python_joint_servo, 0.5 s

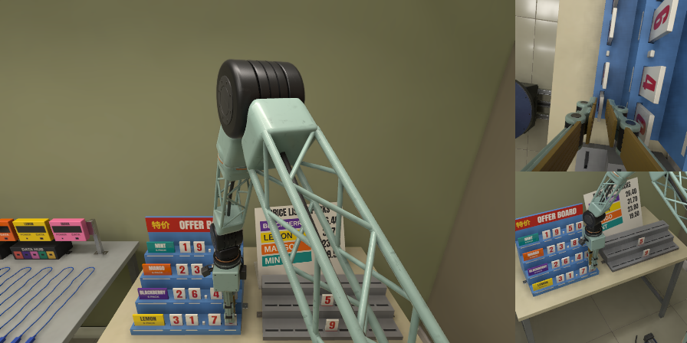R joints -25 46 110 0 24 -65, 693 309 86, 0 0 -100, 100 0 0, 18. Torso joints 167. Base. Camera 74 210 857, 94 0 -34, 0 -100 0
arm.servo_j([-0.435, 0.800, 1.920, 0.004, 0.420, -1.143])
arm.gripper.move(0.018)
torso.move(0.167)
base.move(0.000, 0.000, 0.000)

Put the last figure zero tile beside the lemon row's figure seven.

arm.servo_j([-0.400, 0.677, 1.979, 0.009, 0.485, -1.182])
arm.gripper.move(0.058)
